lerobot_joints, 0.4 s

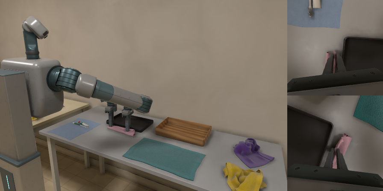R joints 60 40 -79 93 -111 84 -49, 592 -244 825, -6 1 -100, -98 -19 5, 12. L joints 76 1 -105 70 -96 72 -7, 603 -77 824, -5 1 -100, 98 20 -5, 12. Torso joints 797. Base. Camera -642 -1046 1532, 85 45 -28, 47 -88 1
{"right_j1.pos": 59.9, "right_j2.pos": 39.9, "right_j3.pos": -78.9, "right_j4.pos": 93.2, "right_j5.pos": -110.8, "right_j6.pos": 84.3, "right_j7.pos": -48.8, "right_grip.pos": 10, "left_j1.pos": 75.8, "left_j2.pos": 0.9, "left_j3.pos": -104.9, "left_j4.pos": 69.8, "left_j5.pos": -96.1, "left_j6.pos": 72.4, "left_j7.pos": -7.4, "left_grip.pos": 9, "t1.pos": 796.5, "forward.pos": 0.0, "left.pos": 0.0, "turn_left.pos": 0.0}

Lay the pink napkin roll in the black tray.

{"right_j1.pos": 62.8, "right_j2.pos": 39.9, "right_j3.pos": -77.9, "right_j4.pos": 94.2, "right_j5.pos": -108.8, "right_j6.pos": 87.3, "right_j7.pos": -48.2, "right_grip.pos": 17, "left_j1.pos": 79.2, "left_j2.pos": 2.0, "left_j3.pos": -104.2, "left_j4.pos": 71.9, "left_j5.pos": -93.5, "left_j6.pos": 74.3, "left_j7.pos": -7.2, "left_grip.pos": 13, "t1.pos": 796.2, "forward.pos": -0.1, "left.pos": -0.2, "turn_left.pos": 0.0}
